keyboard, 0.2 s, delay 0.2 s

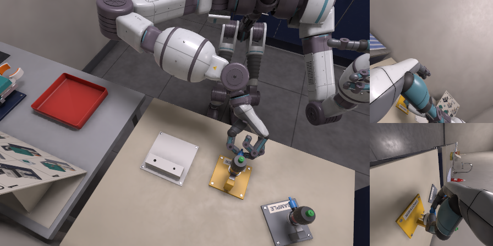R 191 659 279, -35 63 -69, 92 10 -38, 4, tips 25 40 133, 27 73 135, 9 56 78. L 406 382 423, -100 5 4, 4 6 100, 119, tips 21 13 152, 30 -130 154, 6 -130 154. Camera 744, 2 85 52, 100 -2 0

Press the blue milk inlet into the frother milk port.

R> a1 s4 x4
